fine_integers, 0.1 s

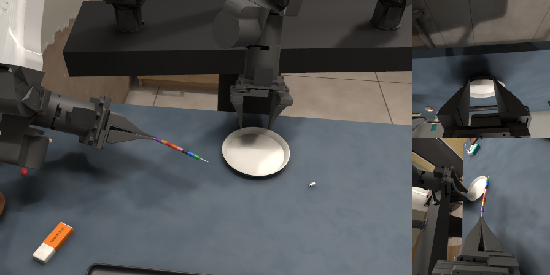R 442 -229 71, -15 86 -49, 65 -29 -70, 0. L 359 -40 22, 45 -5 -89, 10 99 0, 50. Camera 913 -154 525, -72 3 -70, 3 100 1
44214,-22853,7114,-19294,-8225,-2727,0,35911,-4000,2224,1392,26690,-314,5005

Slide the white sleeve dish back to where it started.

44212,-22853,7113,-19296,-8236,-2740,0,37454,-4171,2263,1380,26679,-279,4994
